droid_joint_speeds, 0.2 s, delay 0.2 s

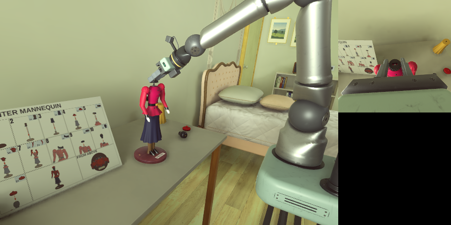R joints -66 12 -56 118 -23 6 -142, 601 101 354, 78 -2 -63, -2 -100 0, 34. Torso joints 469. Base. Camera 82 854 487, 48 -83 -29, -85 -52 7

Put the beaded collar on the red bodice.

[0.04, 0.06, 0.03, 0.03, 0.01, -0.08, 0.02, 0.72, 0.000, 0.000, 0.000, 0.00]
